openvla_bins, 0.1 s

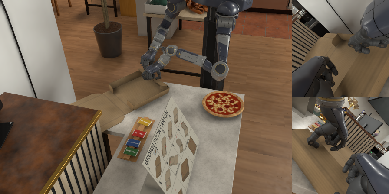R 13 -173 1926, -17 94 31, -47 20 -86, 29, tips 16 16 108, 16 78 108, 6 44 74, -10 40 66, -21 39 59. L 36 -105 1837, -3 82 56, 98 -8 16, 29, tips 16 -16 107, 16 -78 107, 6 -43 74, -10 -40 66, -22 -39 60. Base. Camera 1121, -5 -78 -62

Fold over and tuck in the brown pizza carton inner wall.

126 133 128 125 127 129 79 128 128 128 128 128 128 128 128 128 128 128 128 128 128 128 131 128 125 128 128 128 78 128 128 128 128 128 128 128 128 128 128 128 128 128 128 128 128 128 128
